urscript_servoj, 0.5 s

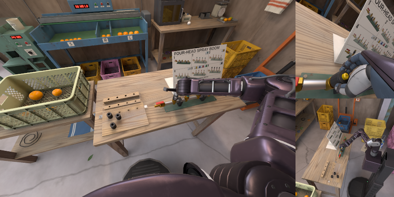R joints 91 60 -112 121 41 -76 101, 479 -247 102, 0 0 -100, 88 -47 0, 24, tips 12 21 104, 20 58 105, 5 58 105, -8 34 48, -18 34 44. Torso joints 668. Base. Head -9 52. Camera 126 -13 574, 61 -10 -79, -16 -99 0
servoj([1.5966, 1.0551, -1.9496, 2.1153, 0.7170, -1.3243, 1.7640])
rq_move(178)
set_thumb([0.012, 0.021, 0.104])
set_index([0.020, 0.058, 0.105])
set_middle([0.005, 0.058, 0.105])
set_ring([-0.008, 0.034, 0.048])
set_little([-0.018, 0.034, 0.044])
set_torso([0.668])
set_base([0.000, 0.000, 0.0000])
set_head([-0.1598, 0.9085])

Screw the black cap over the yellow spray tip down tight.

servoj([1.6920, 1.2154, -2.0536, 2.0266, 0.9406, -0.7228, 0.8518])
rq_move(153)
set_thumb([0.013, 0.016, 0.104])
set_index([0.020, 0.061, 0.105])
set_middle([0.005, 0.063, 0.105])
set_ring([-0.008, 0.033, 0.049])
set_little([-0.017, 0.034, 0.045])
set_base([0.000, 0.000, 0.0003])
